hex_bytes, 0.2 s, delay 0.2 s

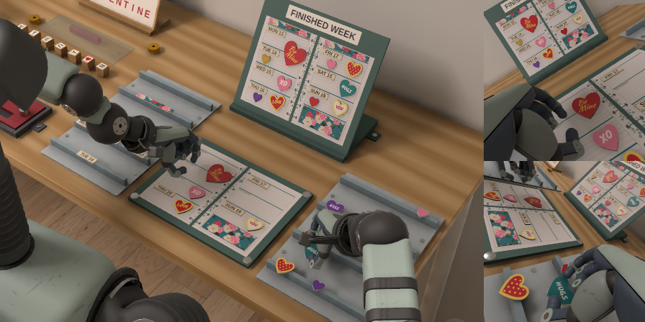R 112 979 786, -38 93 1, 4 0 100, 17, tips 14 17 91, 14 57 91, 6 36 57, -8 34 52. L -97 979 978, 35 92 -16, -56 7 -83, 9, tips 14 -24 91, 15 -55 91, 6 -36 62, -8 -34 55. Base. Camera 1011, 0 70 71, 100 0 0

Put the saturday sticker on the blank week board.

8D69358597E2802854D2A80080080080080080080080080080080080061B81673D7BD7FB7FFE3E800800800800800800800800800800800800800800800
